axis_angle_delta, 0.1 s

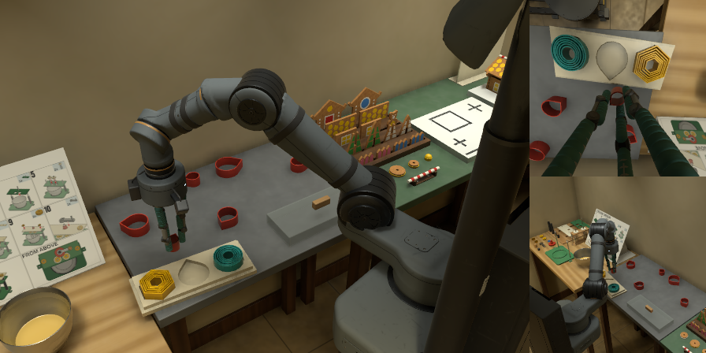R 576 237 87, 0 0 -100, -55 83 0, 29. Base. Camera -233 677 944, 59 -53 -61, -68 -73 -2

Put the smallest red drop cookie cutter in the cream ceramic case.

position: -3.0 -0.1 0.1; rotation: 0.00 0.03 1.00 17.2; gripper: 2.6
base: 0.0 0.0 0.0
